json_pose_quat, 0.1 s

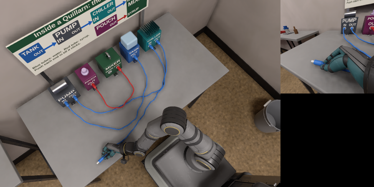R 358 370 11, -7 77 -63, 99 10 1, 0, tips 14 30 105, 13 49 106, 5 37 63. Base. Camera 199 285 1139, 27 -23 -94, -62 -79 2
{"arm": {"position": [0.358, 0.370, 0.011], "rotation": [0.315, -0.605, -0.671, -0.290], "gripper": 0.000, "thumb": [0.014, 0.030, 0.105], "index": [0.013, 0.049, 0.106], "middle": [0.005, 0.037, 0.063]}, "base": [0.000, 0.000, 0.000]}

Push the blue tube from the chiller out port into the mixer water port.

{"arm": {"position": [0.358, 0.370, 0.009], "rotation": [0.315, -0.605, -0.671, -0.289], "thumb": [0.015, 0.048, 0.097], "index": [0.016, 0.031, 0.098], "middle": [0.005, 0.037, 0.060]}}
